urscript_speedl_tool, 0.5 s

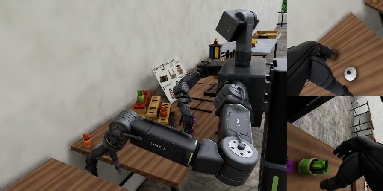R 161 629 1117, -33 93 -17, 46 0 -89, 62, tips 13 2 105, 18 76 105, 3 76 105, -10 77 103, -23 78 91. L -161 477 621, 0 100 0, 91 0 -42, 81, tips 13 10 103, 18 -89 104, 3 -90 105, -11 -90 102, -24 -88 86. Base. Camera 728, -3 36 93, 100 9 0

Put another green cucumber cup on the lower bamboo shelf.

speedl(in_tool([0.012, 0.001, 0.030, 0.00, 0.00, 0.00]), a=5) # right
rq_move(88) # right
set_thumb([0.000, 0.010, 0.000]) # right
set_index([0.000, -0.010, 0.000]) # right
set_middle([0.000, -0.010, 0.000]) # right
set_ring([0.000, -0.008, 0.000]) # right
set_little([0.001, -0.011, 0.002]) # right
speedl(in_tool([0.000, 0.000, 0.000, 0.00, 0.00, 0.00]), a=5) # left
rq_move(0) # left
set_thumb([0.000, 0.000, 0.000]) # left
set_index([0.000, 0.000, 0.000]) # left
set_middle([0.000, 0.000, 0.000]) # left
set_ring([0.000, 0.000, 0.000]) # left
set_little([0.000, 0.000, 0.000]) # left
set_base([0.000, 0.000, 0.000])
